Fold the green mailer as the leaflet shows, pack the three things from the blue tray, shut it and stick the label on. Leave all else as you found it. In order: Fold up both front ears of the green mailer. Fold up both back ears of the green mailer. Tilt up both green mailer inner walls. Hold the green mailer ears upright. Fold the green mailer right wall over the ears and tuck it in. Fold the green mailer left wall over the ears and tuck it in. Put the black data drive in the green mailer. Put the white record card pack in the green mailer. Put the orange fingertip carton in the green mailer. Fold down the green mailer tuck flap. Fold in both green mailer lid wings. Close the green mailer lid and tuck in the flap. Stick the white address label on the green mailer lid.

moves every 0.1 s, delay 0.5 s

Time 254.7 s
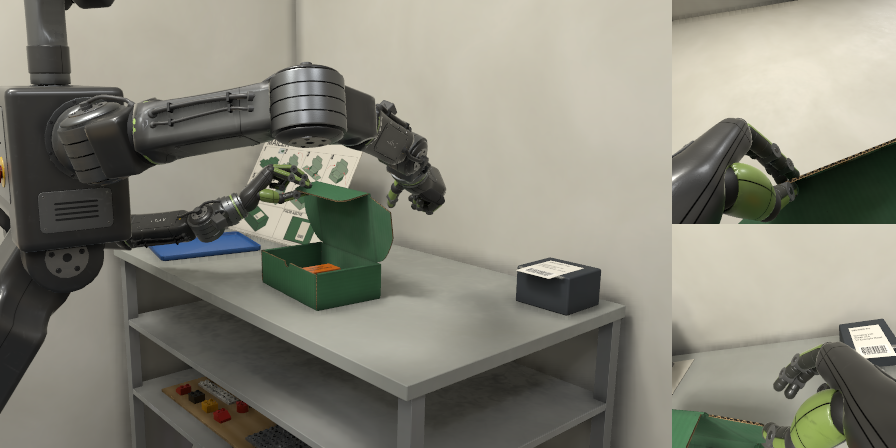C512 R534559579465565568589502545032t515523625i523571626m506571626r490541566l478539560e494511471 L485561625598517512484598489000t515459623i523446626m506443626r490457556l478458551e362586641

L501497501496500506500t500509500i498492498m500495499r500501502l500501501
L499495501496500506500t500510500i500488497m500492498r500502504l501502503
L491486504494500510500t500509500i500487497m500492498r500501503l501502506
L482477507492500514500t500506500i501492497m499495498r500501506l500501504
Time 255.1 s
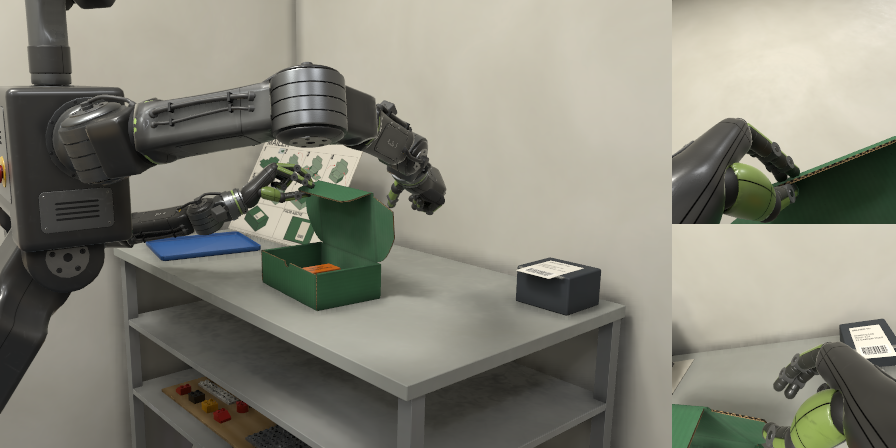C512 R534560579465565568589502545032t515523625i523571626m506571626r490541566l478539560e494511471 L486561626596526511476596484005t515460624i524442628m507439627r490457556l478458551e362586642

L479474509490500515500t501504501i501498500m499497499
L480476511490500515500i501503501r500501505l500500502
L484480515490501516500m500502501r500500502
L488484521490501516500t500503500i500501501m501502501r500500502
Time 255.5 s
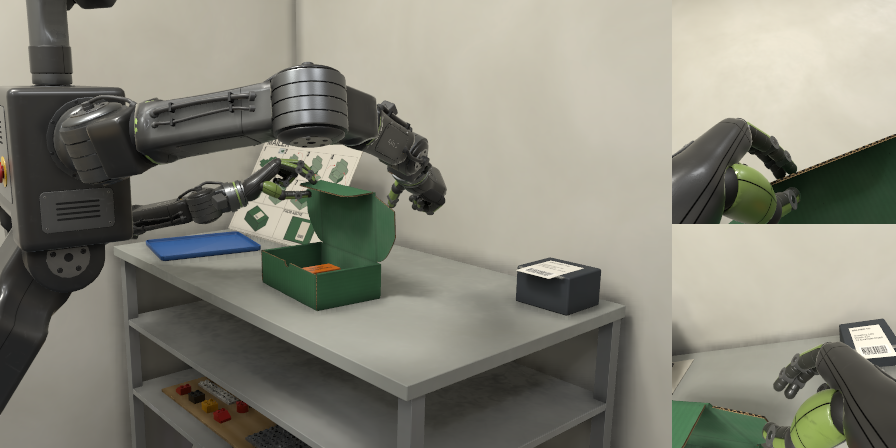C512 R534560579465565568589502545032t515523625i523571626m506571626r490541566l478539560e494510471 L486560626593534509468592479018t515468624i522435626m507433626r490458558l478459552e364582646

L492487525490500515500l501500501
L494490528490500515500
L495493528489500514500l500500501
L497494526489500513500l500501501e496473507
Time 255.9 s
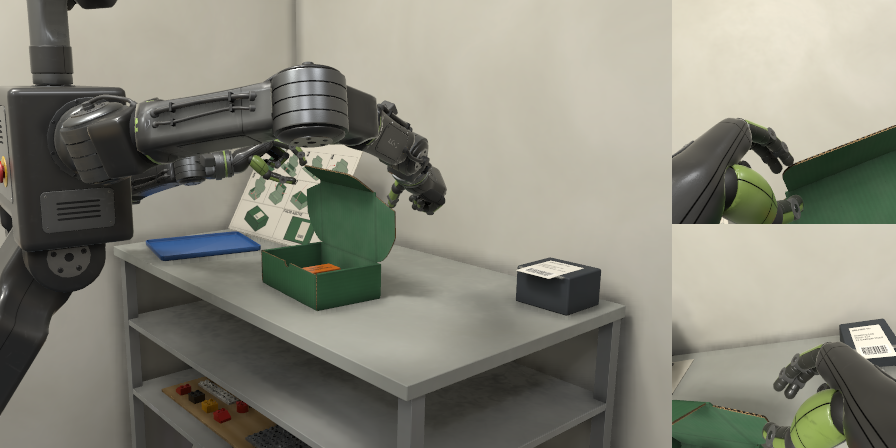C512 R534560579465565568589502545032t515523625i523571626m506571626r490541566l478539560e494510471 L479551630584554503450580467031t515474625i524429625m506427624r490459564l478460557e362565659

L499498524488500511500
L501501522486500510500
L504506518485501508500
L506508515485501506500
